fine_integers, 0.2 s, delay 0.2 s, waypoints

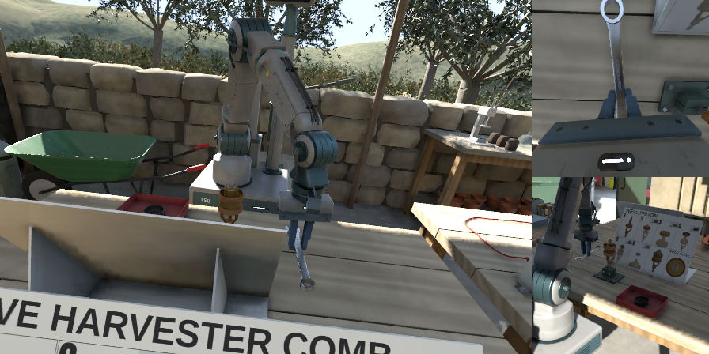R 496 245 66, 1 0 -100, 16 -99 0, 18. Base. Camera 1022 183 442, -92 -5 -39, -10 99 10
49605,24503,6636,-31314,-2518,-95,1814,0,0,0

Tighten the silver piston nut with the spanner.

48802,22416,17636,-27216,-15721,-82,0,-1,-2,2
